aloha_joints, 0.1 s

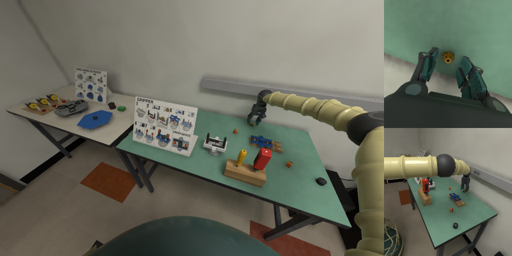R joints 98 28 63 62 103 64 -152, 1001 -229 46, 17 1 -98, -7 100 0, 51. Torso joints 601. Base. Camera 132 21 658, 72 20 -66, 26 -97 0
[1.716, 0.481, 1.096, 1.085, 1.800, 1.125, -2.651, 0.46, 0.601, 0.000, 0.000, 0.000]

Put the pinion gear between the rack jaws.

[1.706, 0.480, 1.095, 1.083, 1.796, 1.115, -2.657, 0.46, 0.602, 0.000, 0.000, 0.000]
